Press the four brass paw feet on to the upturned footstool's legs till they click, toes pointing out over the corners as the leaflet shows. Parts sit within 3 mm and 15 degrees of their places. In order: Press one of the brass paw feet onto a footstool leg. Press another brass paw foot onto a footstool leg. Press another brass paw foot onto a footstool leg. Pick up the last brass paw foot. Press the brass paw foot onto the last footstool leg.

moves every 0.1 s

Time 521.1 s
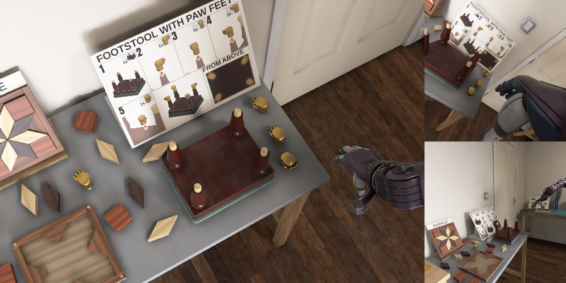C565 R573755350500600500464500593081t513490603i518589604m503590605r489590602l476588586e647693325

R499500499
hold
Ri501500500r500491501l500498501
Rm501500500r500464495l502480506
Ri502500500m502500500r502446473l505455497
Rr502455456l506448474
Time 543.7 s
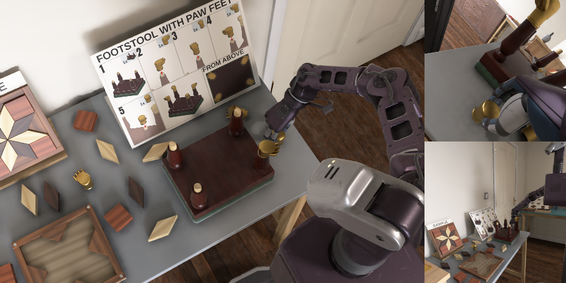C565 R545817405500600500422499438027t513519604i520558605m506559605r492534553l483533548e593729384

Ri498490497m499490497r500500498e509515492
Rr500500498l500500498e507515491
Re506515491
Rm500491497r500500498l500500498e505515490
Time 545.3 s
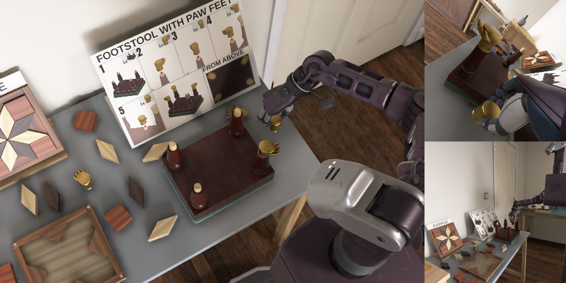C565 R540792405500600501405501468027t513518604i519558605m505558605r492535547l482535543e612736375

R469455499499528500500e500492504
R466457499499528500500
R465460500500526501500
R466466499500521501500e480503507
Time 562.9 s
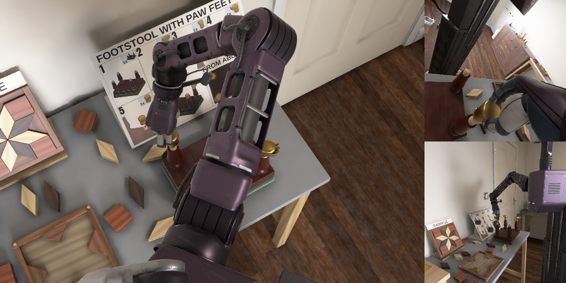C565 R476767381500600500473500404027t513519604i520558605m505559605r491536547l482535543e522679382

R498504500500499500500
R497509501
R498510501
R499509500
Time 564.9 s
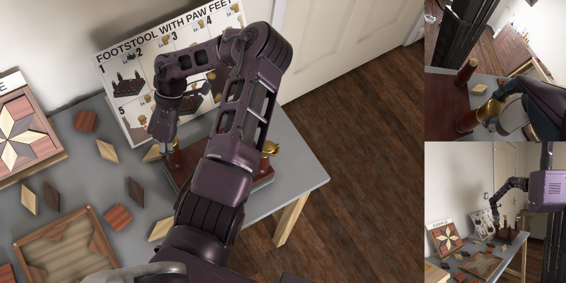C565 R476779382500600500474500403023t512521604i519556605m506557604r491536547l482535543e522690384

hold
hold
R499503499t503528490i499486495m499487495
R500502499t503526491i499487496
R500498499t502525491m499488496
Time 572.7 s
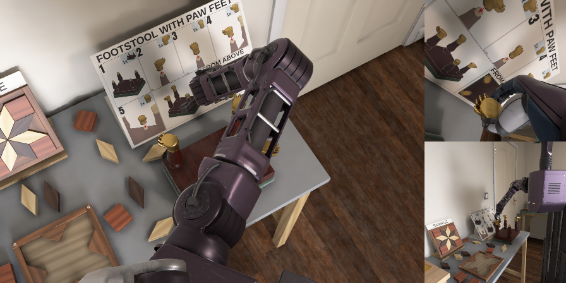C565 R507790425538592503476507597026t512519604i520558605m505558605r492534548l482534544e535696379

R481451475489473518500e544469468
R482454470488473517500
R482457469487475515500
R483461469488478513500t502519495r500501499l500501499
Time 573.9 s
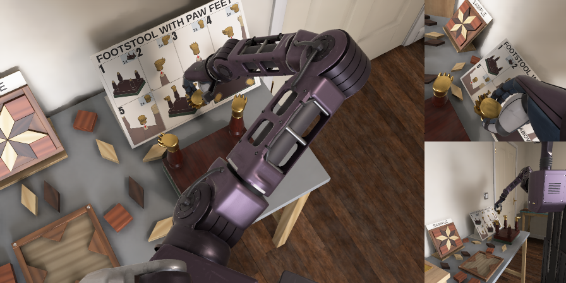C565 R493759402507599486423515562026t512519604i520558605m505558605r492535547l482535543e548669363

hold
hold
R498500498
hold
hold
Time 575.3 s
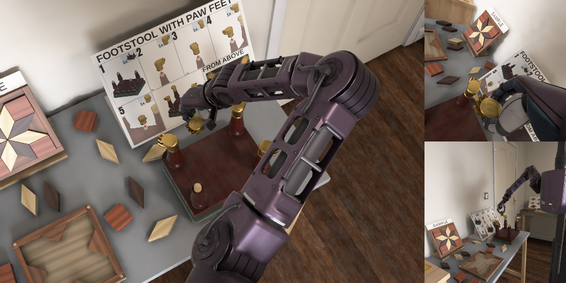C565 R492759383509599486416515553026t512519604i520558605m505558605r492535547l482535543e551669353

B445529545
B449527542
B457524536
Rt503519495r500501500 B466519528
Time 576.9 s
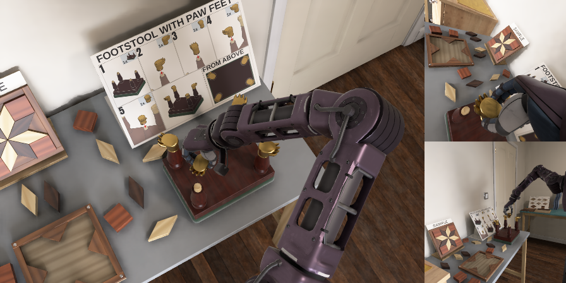C565 R494759361510599488410514541026t513519604i520558605m505557605r492536547l482535543e557669337

R495506490494491501500
R491514482487482502500
R489521481485480502500
R491522487488484501500
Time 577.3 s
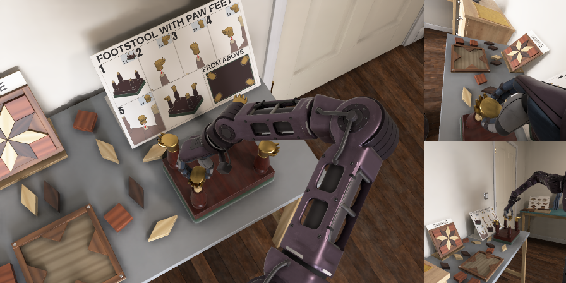C565 R492765356512596475403517519026t513519604i520558605m505557605r492536547l482535543e560681340

R494515493494491501500
hold
R499500498500499500500
R500499498
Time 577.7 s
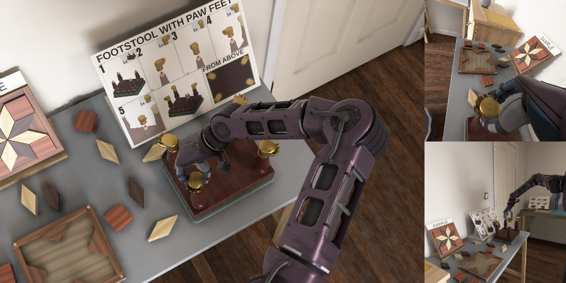C565 R491768354513595472402517513026t513519604i520558605m505557605r492536547l482535543e558686342

hold
R500502500
R500507501
R500510501
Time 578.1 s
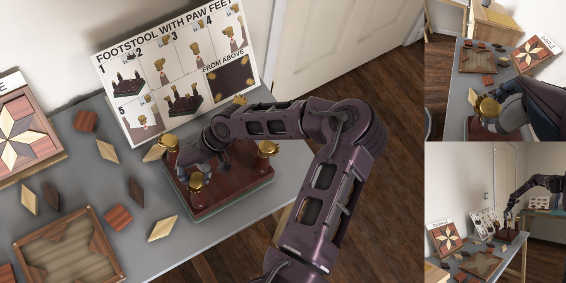C565 R491770355513595472402517513026t513519604i520558605m505557605r492536547l482535543e558686342

R500509501t501519495i498489497m500492498
R499508500
R499509499
R499509499
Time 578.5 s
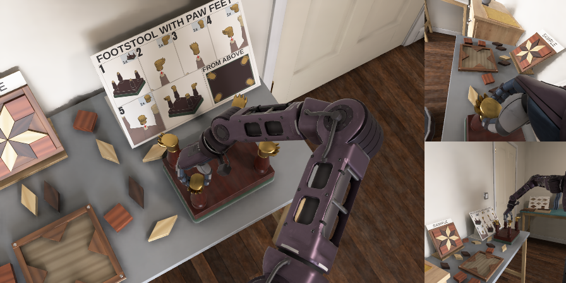C565 R491774355513595472402517513026t513519604i519558605m506558605r492536547l482535543e556688343

hold
R500501499
hold
hold
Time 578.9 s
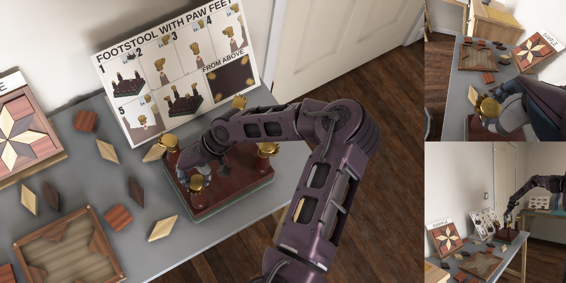C565 R491775355513595472402517513026t513519604i519558605m506558606r492536547l482535543e556689344

hold
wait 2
R501499499
hold
hold
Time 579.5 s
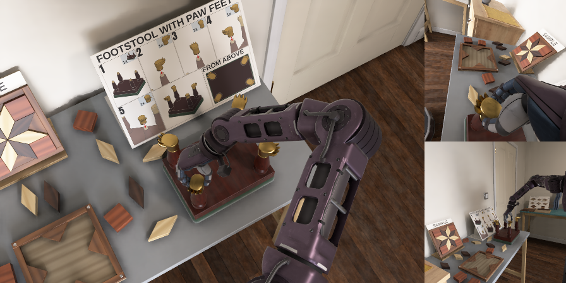C565 R491775355513595472402517513026t512519604i519558605m506558606r492536547l482535543e556689344

hold
R500503499
R501506499t501514496i499492498m500493497
R501505499503501500500t500505499i500497499m500498499
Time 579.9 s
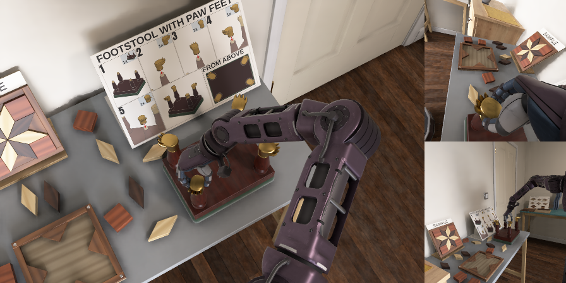C565 R491776355513595472402517513027t513519604i519559605m506558605r492536547l482535543e556689344

R501501498506502502500t500499500i500501500m500501500
R501498497512504504500t500497500i500503500m500503500
R502496497516506505500t500499500i500501500m500501500
R501495498514506505500t500497500i500502500m500502500
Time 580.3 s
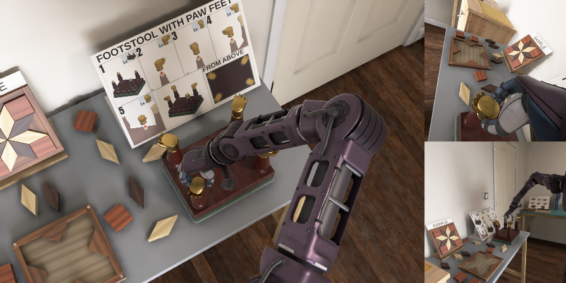C565 R492776356506599488403509522032t512517604i520562605m506561606r492536547l482535543e555683343

R499496496510504504500t500498500e463463505
R497498495507502504500i499501500e459470506
R499501494507502503500e462479505
R500501496506502502500t500505500i500499500m499494500r500498508l501497507e475490503
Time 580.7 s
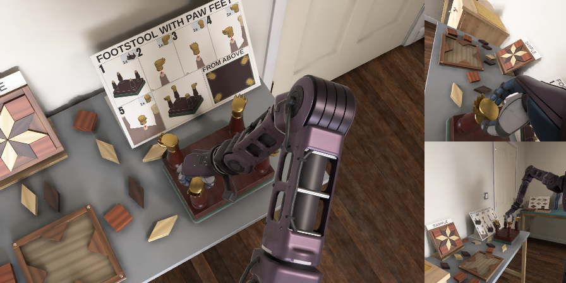C565 R492775355501600498403501525034t512515604i519563605m506562606r492536547l482535543e541670344

R501501498i501500500e486498502
R500501499t500505500
Rt500504500m500500499
Rt500506499i500496500m500495498
Rt501513497i499493499m500491497r500500498l500501499
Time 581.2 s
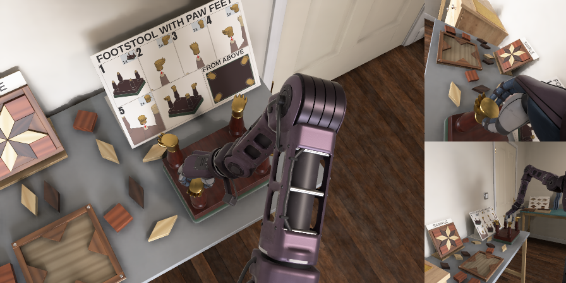C565 R492775355500600500403500526028t513520604i520562606m505560606r492534555l482532550e537669345

Rt502518495i499489498m500487496l501500498
Ri499491498
Rt502519495i499490498m499487496r500500498l501500498
Rt502521493i499489497m499486495r500500498l500500498
R500500498500497500500t503528489i498486496m499483493r500500498l500500498
R500500498500494500500t503529488i498485496m499483493r500500498l500500498
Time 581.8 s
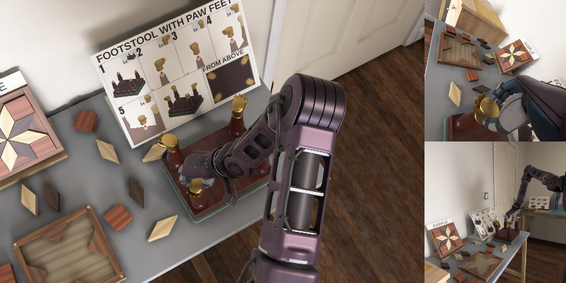C565 R492775355500600500403500525026t513521604i520560605m505558606r492534552l483533546e538669345

R500501499500494500500t503529488r500500498
R500503499m500482493r500500498l500501498
R500505498r500500498
R500508498
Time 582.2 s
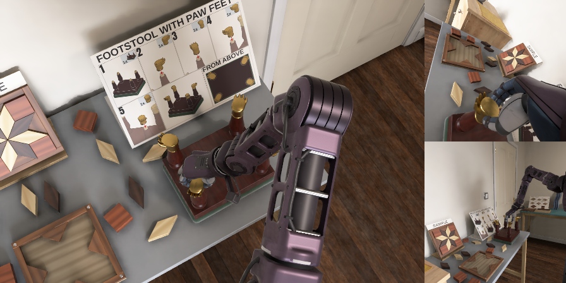C565 R492775355500600500402500520025t513522604i519561605m506558605r492534549l482533544e540671345

R500511498
R500513498t502529489i499485496r499501499l500501499
R500514498
R501513498
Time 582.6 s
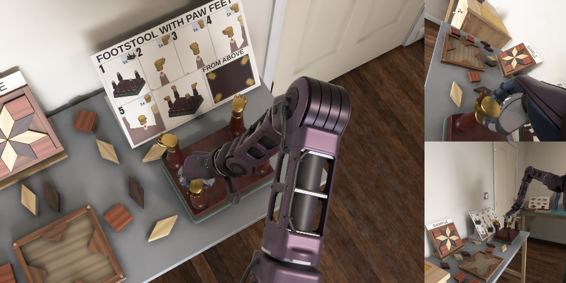C565 R492777355500600501402499520025t513521604i520560605m506558605r492535548l482534543e539672346

R500511498
Rt504528489r500501499l500501500
hold
hold
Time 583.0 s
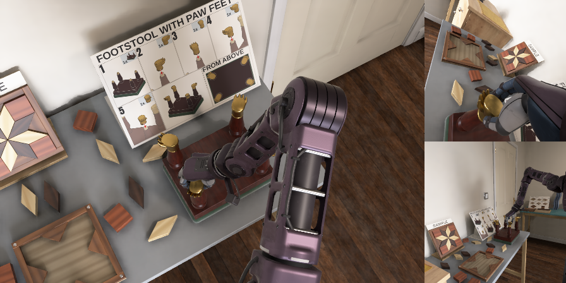C565 R492779355500600500402500520023t513522604i520559605m507557605r491535547l482535543e538674346

R501503499t504527490i498488497m498484494r500501499
R501502499t503526490m498485494
R501498499t503524491i499489497m498486495
R501495499t503523492
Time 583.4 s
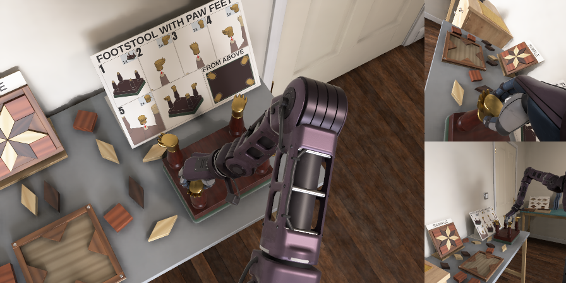C565 R492778355500600500402500519023t513522604i520559605m506557605r491536547l482535543e539673346

R501495500i499489497
Rt503522492
hold
hold
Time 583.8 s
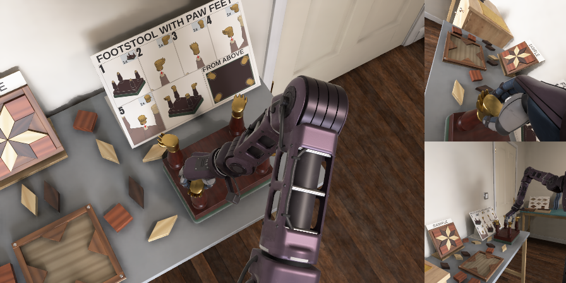C565 R492778355501600500402501519024t513522604i520559605m505557606r491536547l482535543e539673346

hold
R500498499t501511497i499495499m500493498
R501499499t499500500i500500501m500499500
R501500499t500498500i500502500m500502500
Rt500496500i500504500m500504500
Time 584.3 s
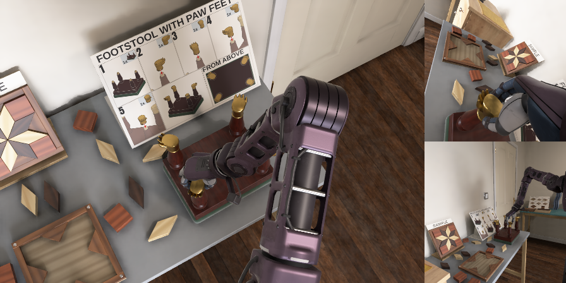C565 R492778355500600500402500519028t513521604i520562606m505560606r491536547l482535543e539673346

Rt500488500i500510499m500510499r500500501l500500501
R500496499t500485500i500516499m500516499r500497503l500498504
R499480498i500510500m500511499r500499504l500499503
R498462494t500494500i500503500m500505500r500497504l501498505
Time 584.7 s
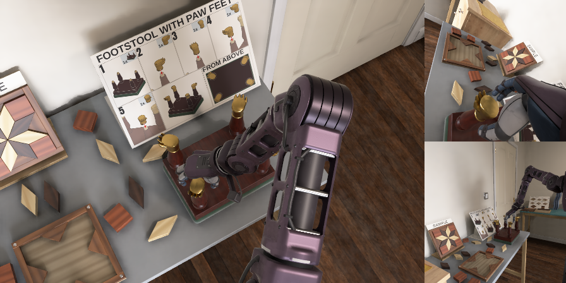C565 R493774355500600500402500520055t513507604i520575605m505574605r492534550l481534546e540671345

R501451487r500500505
R504451481e525465472
R506460479e526473473
R505471482r500500502l500500501e523482478
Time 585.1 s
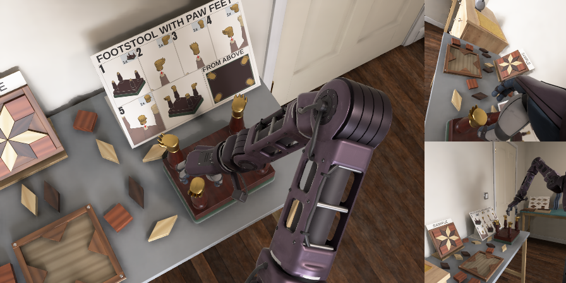C565 R495756349501600501402500520055t513506604i520573605m505573605r492534554l482533549e548656335

R502485488e514493488
R499494494e507499495
Re503502500
hold
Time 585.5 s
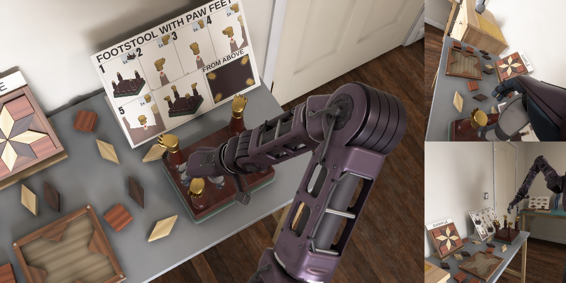C565 R495753347500600500402500520055t513506604i520573605m505573605r492534555l482533550e551653331

hold
hold
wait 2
R497501499
hold
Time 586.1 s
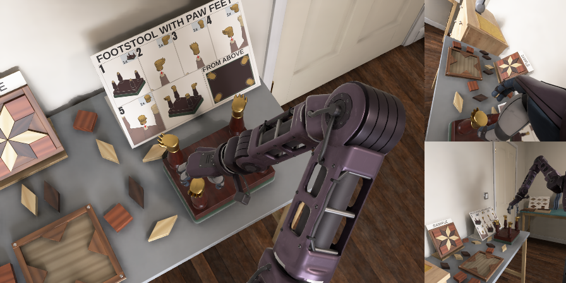C565 R495753347500600500402500520055t513506604i520573605m505573605r492534555l482533550e551654331

hold
hold
hold
hold
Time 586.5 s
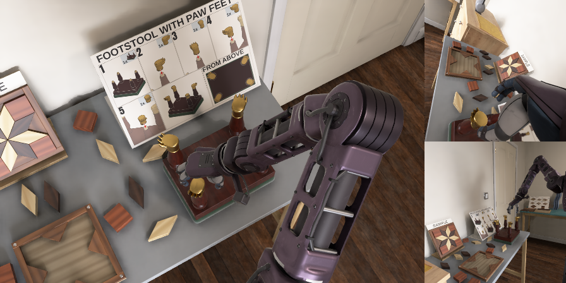C565 R495753347500600500402500520055t513506604i520573605m505573605r492534555l482533550e550653332

hold
hold
hold
hold
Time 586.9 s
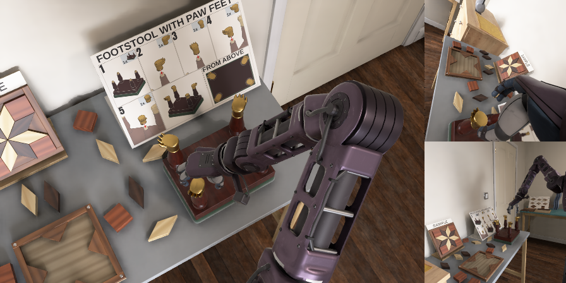C565 R495754347500600500402500520055t513506604i520573605m505573605r492534555l482533550e550653332

done
